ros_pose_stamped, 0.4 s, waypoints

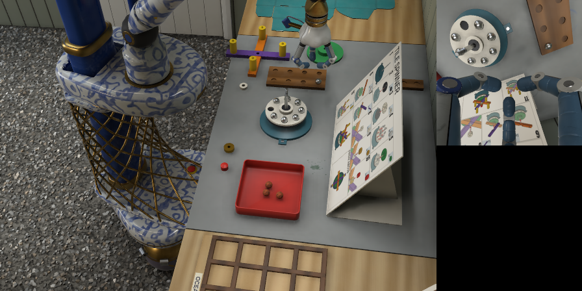R 576 109 176, 0 -1 -100, 60 80 -1, 26, tips 0 -21 132, 18 10 133, -18 10 133. Base. Camera 983 -1106 1228, -36 58 -73, 89 46 -7
pose: {position: {x: 0.5758, y: 0.1087, z: 0.1763}, orientation: {x: 0.315, y: 0.949, z: -0.007, w: 0.002}}
gripper: {position: 0.0255}
thumb: {thumb_x: 0.0000, thumb_y: -0.0206, thumb_z: 0.1323}
index: {index_x: 0.0180, index_y: 0.0102, index_z: 0.1328}
middle: {middle_x: -0.0183, middle_y: 0.0103, middle_z: 0.1328}
base: {forward: 0.0000, left: 0.0000, turn_left: 0.000}

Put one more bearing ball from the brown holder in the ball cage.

pose: {position: {x: 0.5642, y: 0.1977, z: 0.1374}, orientation: {x: 0.314, y: 0.949, z: -0.004, w: 0.001}}
gripper: {position: 0.0253}
thumb: {thumb_x: 0.0000, thumb_y: -0.0207, thumb_z: 0.1323}
index: {index_x: 0.0178, index_y: 0.0107, index_z: 0.1324}
middle: {middle_x: -0.0183, middle_y: 0.0104, middle_z: 0.1327}
